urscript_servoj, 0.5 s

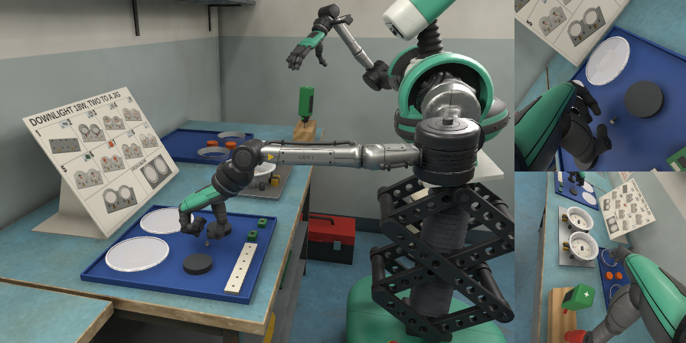R joints 70 68 -14 111 107 -99 -15, 436 -280 1066, 0 1 -100, 53 85 1, 96, tips 15 -37 106, 21 129 107, 4 131 108, -13 131 104, -31 124 84. L joints 43 83 -35 89 78 -48 -2, 556 516 805, 0 12 -99, -99 10 1, 7, tips 17 -31 106, 18 -63 108, 6 -43 74, -10 -40 66, -21 -39 59. Torso joints 159. Base. Camera 279 1169 1229, 22 -91 -36, -97 -24 0
servoj([1.2153, 1.1919, -0.2464, 1.9367, 1.8724, -1.7347, -0.2700]) # right
rq_move(0) # right
set_thumb([0.015, -0.037, 0.106]) # right
set_index([0.021, 0.129, 0.107]) # right
set_middle([0.004, 0.131, 0.108]) # right
set_ring([-0.013, 0.131, 0.104]) # right
set_little([-0.031, 0.124, 0.084]) # right
servoj([0.7587, 1.4430, -0.6083, 1.5586, 1.3652, -0.8449, -0.0427]) # left
rq_move(237) # left
set_thumb([0.017, -0.031, 0.106]) # left
set_index([0.018, -0.063, 0.108]) # left
set_middle([0.006, -0.043, 0.074]) # left
set_ring([-0.010, -0.040, 0.066]) # left
set_little([-0.021, -0.039, 0.059]) # left
set_torso([0.159])
set_base([0.000, 0.000, 0.0000])

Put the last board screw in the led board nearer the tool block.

set_thumb([0.015, -0.036, 0.107]) # right
set_index([0.022, 0.129, 0.108]) # right
set_middle([0.004, 0.130, 0.108]) # right
set_ring([-0.013, 0.130, 0.104]) # right
set_little([-0.031, 0.125, 0.084]) # right
servoj([0.7768, 1.3450, -0.5368, 1.2966, 1.7648, -0.9720, -0.3177]) # left
rq_move(236) # left
set_thumb([0.018, -0.031, 0.106]) # left
set_middle([0.006, -0.043, 0.073]) # left
set_ring([-0.010, -0.040, 0.065]) # left
set_base([0.000, 0.000, 0.0001])
